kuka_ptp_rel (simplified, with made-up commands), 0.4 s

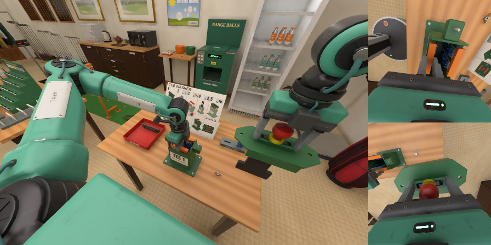R joints 120 34 -89 118 -61 93 -95, 420 -87 394, 0 0 -100, 1 -100 0, 80. L joints 109 51 -115 130 -87 75 -14, 434 209 175, 0 0 -100, 100 0 0, 15. Torso joints 643. Base. Head 26 42. Camera 131 37 641, 67 32 -67, 44 -90 0

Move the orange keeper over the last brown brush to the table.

R: PTP_REL {A1 0.01, A2 -0.03, A3 0.01, A4 -0.18, A5 0.04, A6 0.09, A7 -0.13}
R: GRIP(69.7)
L: PTP_REL {A1 2.18, A2 -1.20, A3 2.83, A4 -5.88, A5 5.32, A6 3.11, A7 -5.16}
L: GRIP(0.3)
SET_torso({t1 -0.9})
